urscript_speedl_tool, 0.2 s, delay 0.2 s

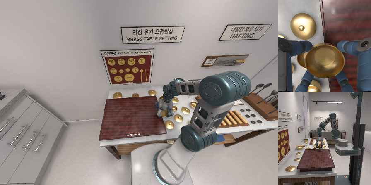R 196 663 409, 1 100 0, -70 1 71, 74, tips 0 -47 157, 47 0 157, 0 46 157, -46 0 157. Base. Camera 782, 0 72 69, 100 0 0

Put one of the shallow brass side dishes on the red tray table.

speedl(in_tool([0.144, 0.190, 0.014, 0.00, 0.01, -0.02]), a=5)
rq_move(161)
set_thumb([0.000, 0.000, 0.000])
set_index([0.000, 0.000, 0.000])
set_middle([0.000, 0.000, 0.000])
set_ring([0.000, 0.000, 0.000])
set_base([0.000, 0.000, 0.00])
